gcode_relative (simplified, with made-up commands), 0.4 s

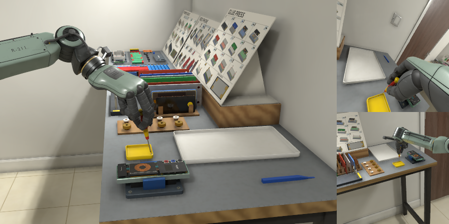R 605 -70 100, 27 -13 -95, 39 -89 23, 1, tips 21 44 148, 31 67 151, 8 63 149, -14 50 71. Base. Camera 245 -787 425, 49 80 -35, 85 -52 0

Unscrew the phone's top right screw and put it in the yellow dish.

G91 G1 X-24.1 Y2.1 Z10.8 A0.0 B0.0 C0.0 S0.0
